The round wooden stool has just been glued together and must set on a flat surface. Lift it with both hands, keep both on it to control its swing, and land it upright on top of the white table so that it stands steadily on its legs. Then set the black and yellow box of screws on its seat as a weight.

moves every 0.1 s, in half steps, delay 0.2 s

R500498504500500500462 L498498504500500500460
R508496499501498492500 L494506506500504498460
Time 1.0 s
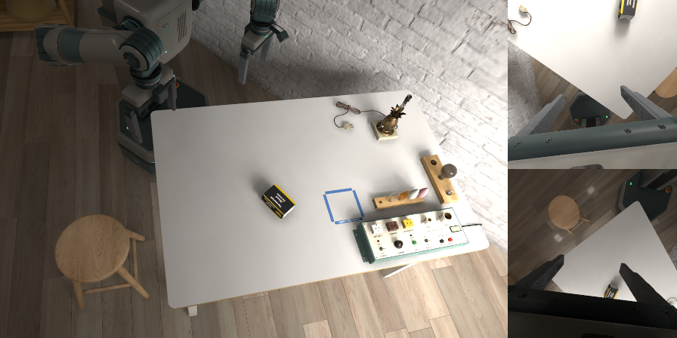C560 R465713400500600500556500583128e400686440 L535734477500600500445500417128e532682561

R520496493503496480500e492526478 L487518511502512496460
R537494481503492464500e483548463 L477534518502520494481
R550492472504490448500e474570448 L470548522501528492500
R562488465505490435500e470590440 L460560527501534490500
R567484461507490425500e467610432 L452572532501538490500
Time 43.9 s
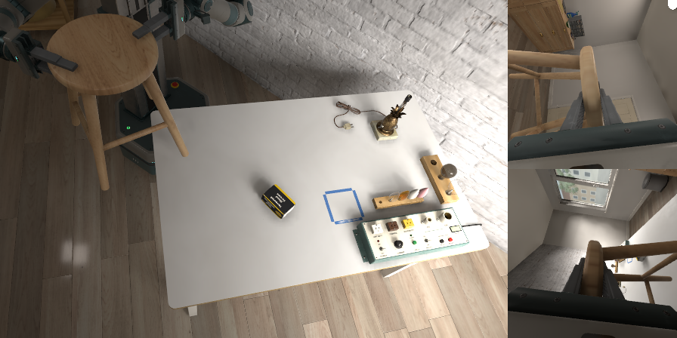C560 R416696424594499467501600500031e332731525 L448696458440500420500400500031e524747569

R653482483500470500500 L615486508498474500500
R651482487500472500500 L617484508498474500500
R652480489500472502500 L617482508500476500500
R652478491500474502500 L619480508500478500500
R652476493500476502500 L619478506500478500500
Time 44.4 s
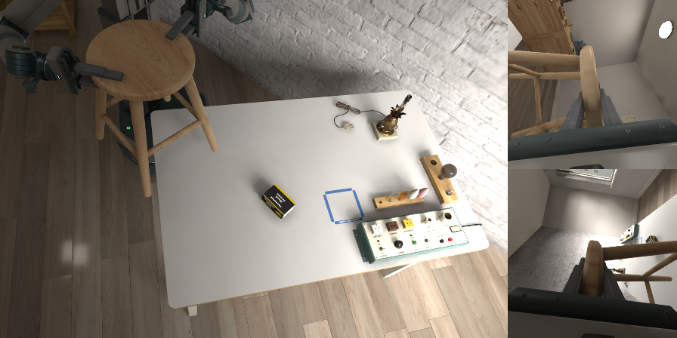C560 R446695419599499486501600500031e335731496 L471696459457500410499400500031e525751579

R652474495500478502500 L621478507500480500500
R650474495500478502500 L621476507500480502500
R650472497500480502500 L621476505500480500500
R648472497500480502500 L621474505500482500500
R646472500500482502500e599456369 L621474505500482500500
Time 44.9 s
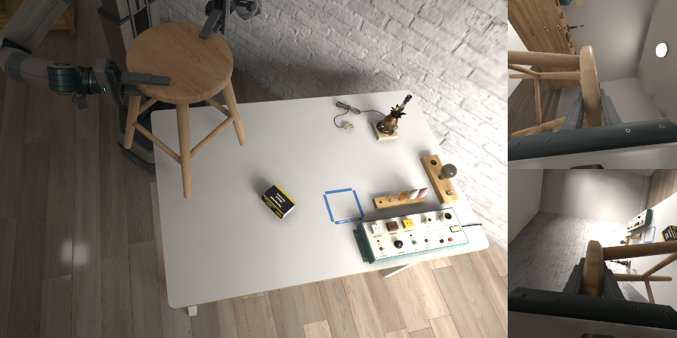C560 R477693417600499501501600500031e345726467 L495693460471500404499400500031e533750585

R644472500500482502500e608458378 L619474506500482502500
R640472500500484502500 L617474506500484502500
R637472502500484502500 L615476506498484500500
R637474502500486502500 L617476506498484500500
R637476504500486502500 L619478508498484500500
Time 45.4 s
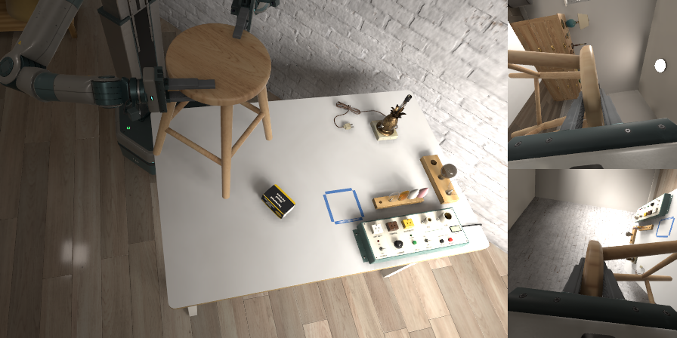C560 R507690415599499514501600500031e364719442 L520690461482501402500400500031e542746591

R641478506500486502500e657508449 L625478507500484500500
R645478508500488500500e668514462 L629480509500484500500
R645480510500488500500e671516474 L629482511500486498500
R639480512500490498500e663512482 L627484513498486498500
R623482513500492500500e646506490 L613486514498488498500
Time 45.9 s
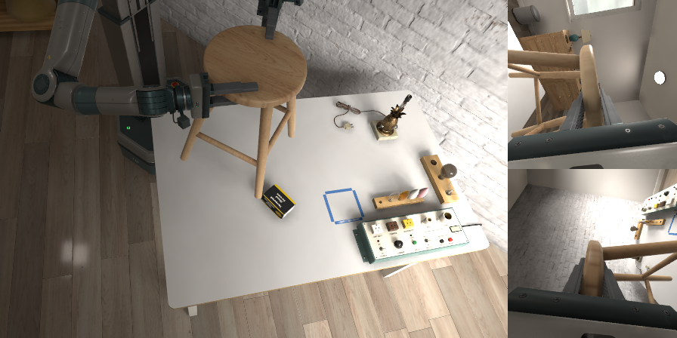C560 R535689415597500523499600501031e391718430 L543689461490501400501400499031e551740596

R603484513500494500500e622500495 L595486513500490498500
R571484511e590498500 L567484511500492498500
R539484509e556496500 L539484509
Re530494498
hold
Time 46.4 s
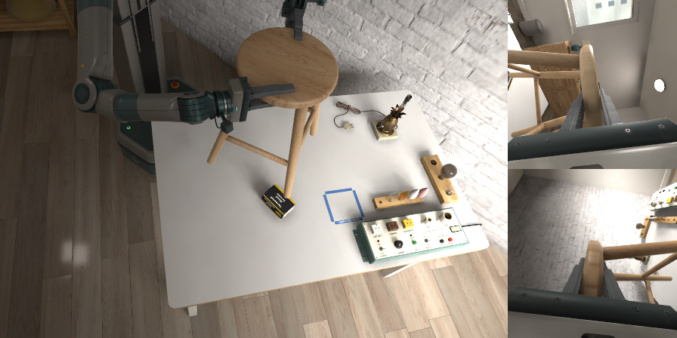C560 R557689416596500528500600500031e417720428 L563689463495500400500400500031e560733603

L500486504
hold
R504486506 L508490505
R527488508500498500500 L529490506498496498500
R553490510 L553492510498494498500
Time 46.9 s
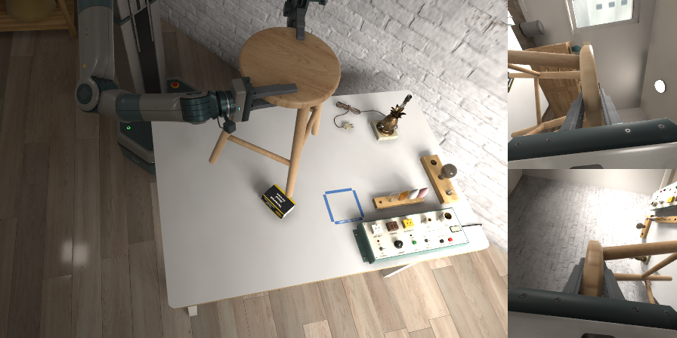C560 R558688416596500528500600501031e419720428 L564689463495501400500400499031e561732604

R587492514 L585494514
R614498520500498500500 L612500520e544448529
R626504525500500500500 L630506523500498498500e548440533
R628510529500502500500 L636514526500500498500e538448523
R625518531500504500500 L637520530500502500500
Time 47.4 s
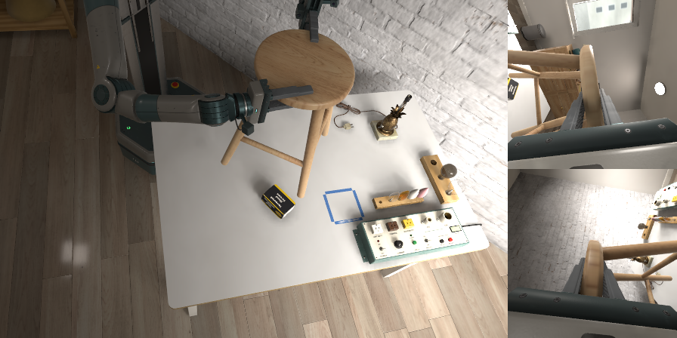C560 R572690417596500529500600500031e430720429 L578690464496500400500400500031e566727608

R619522534500506500500 L633524531500502500500
R613530532500506500500 L626536529498502500500
R606538530500506500500 L618540528498502500500
R592542527 L602546525
R574544523500504502500 L582546520500500500500
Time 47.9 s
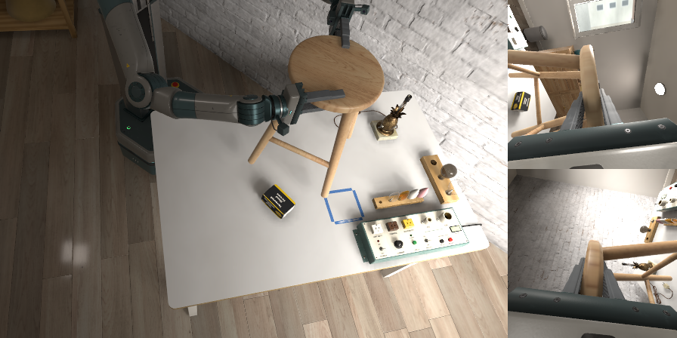C560 R597697423597499525501600500031e452720436 L604698469492500400500400500031e570721609

R549540519 L557542516
R529532514 L535534512
R511520509 L515524507498498500500
R502512506 L504516506
R498504506 L500514504
